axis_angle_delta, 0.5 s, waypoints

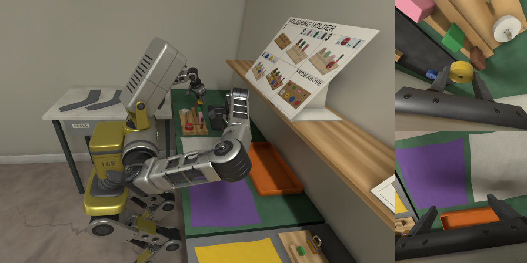R 394 -86 185, 0 0 -100, 0 100 0, 110. L 422 485 115, 38 19 -91, -46 89 0, 49. Base. Camera 95 -673 661, 22 80 -55, 97 -22 8

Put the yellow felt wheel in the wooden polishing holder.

right position: 0.0 0.0 0.0; rotation: -0.29 -0.95 0.13 0.1
left position: -8.4 -3.2 0.9; rotation: 0.00 0.02 -1.00 16.3; gripper: 3.9
base: 0.0 0.0 0.0
